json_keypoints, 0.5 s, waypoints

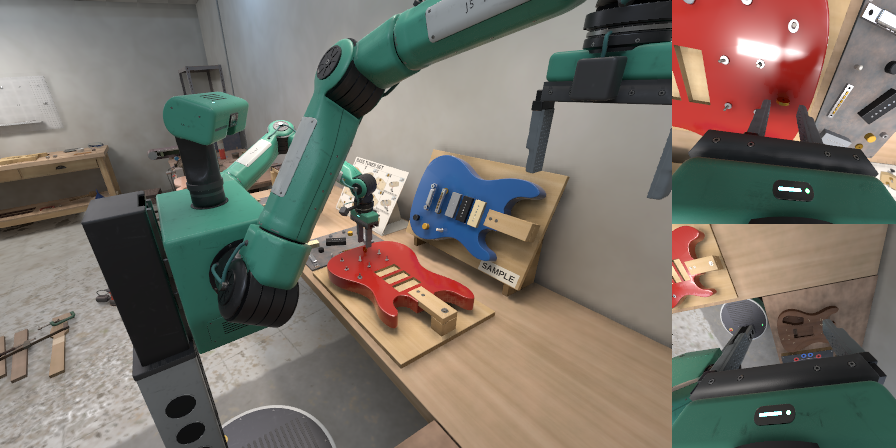R 387 -569 543, 0 0 -100, 0 -100 0, 110. L 549 132 110, -1 0 -100, 0 100 0, 39. Base. Camera -19 -737 655, 42 81 -41, 87 -49 -6
{"right": {"points": [387.3, -568.7, 662.8, 387.0, -503.6, 542.8, 387.0, -633.6, 542.7]}, "left": {"points": [550.7, 132.2, 229.7, 549.2, 161.4, 109.6, 549.5, 102.0, 109.8]}, "base": [0.0, 0.0, 0.000]}

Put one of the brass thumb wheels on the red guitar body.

{"right": {"points": [386.7, -568.9, 662.8, 386.5, -503.8, 542.8, 386.6, -633.8, 542.8]}, "left": {"points": [479.6, 130.8, 207.2, 542.6, 160.5, 105.1, 542.8, 101.1, 105.1]}, "base": [-0.1, 0.0, 0.000]}
